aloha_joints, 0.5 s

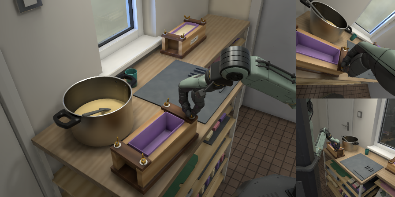R joints 5 -1 122 -34 -101 53, 483 -137 131, 0 0 -100, 34 -94 0, 0, tips 15 50 145, 29 58 147, 10 73 153, -13 51 67. Torso joints 682. Base. Camera 757 498 703, -17 -78 -60, -97 24 -4
[0.082, -0.015, 2.122, -0.592, -1.764, 0.917, 0.00, 0.015, 0.050, 0.145, 0.029, 0.058, 0.147, 0.010, 0.073, 0.153, -0.013, 0.051, 0.067, 0.682, 0.000, 0.000, 0.000]

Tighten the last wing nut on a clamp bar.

[0.080, -0.017, 2.114, -0.593, -1.760, 0.923, 0.34, 0.021, 0.020, 0.148, 0.031, 0.080, 0.149, 0.008, 0.084, 0.149, -0.013, 0.049, 0.077, 0.682, 0.000, 0.000, 0.000]
